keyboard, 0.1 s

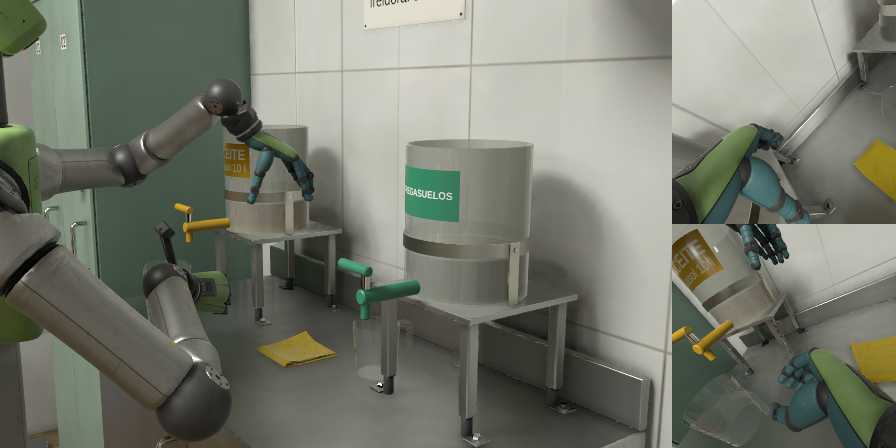R -270 387 1382, -40 43 81, 90 0 44, 29, tips 15 25 125, 21 69 126, 4 69 125, -12 70 122, -27 72 109. L -111 209 1448, 0 100 0, -94 0 -34, 96, tips 15 12 123, 21 -106 124, 4 -106 125, -13 -107 122, -28 -104 102. Camera 481, 0 18 98, 100 1 0

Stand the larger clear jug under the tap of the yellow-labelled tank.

R> a1 f1 w1
